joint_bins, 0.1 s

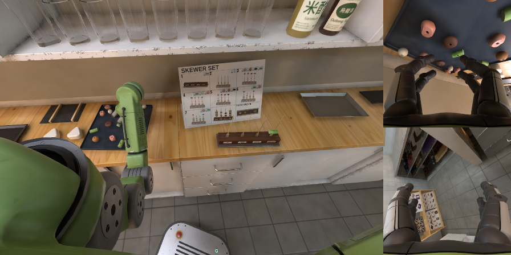R joints 47 -24 68 74 88 125 -8, 215 -615 101, -44 -61 -66, -1 74 -68, 126, tips 18 -74 147, 18 74 147, -18 74 147, -18 -74 147. L joints 26 15 12 105 108 132 74, 490 510 81, 19 53 -82, -94 34 0, 47, tips 18 31 147, 18 -32 147, -18 -31 147, -18 32 147. Torso joints 670. Base. Head 19 52. Camera 103 26 660, 58 20 -79, 33 -94 0

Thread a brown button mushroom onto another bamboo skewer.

128 128 128 128 128 128 128 255 128 128 128 128 128 128 128 128 128 128 128 128 129 128 126 127 131 124 131 95 128 128 128 128 128 128 128 128 128 128 128 128 128 128 128 128 128 128
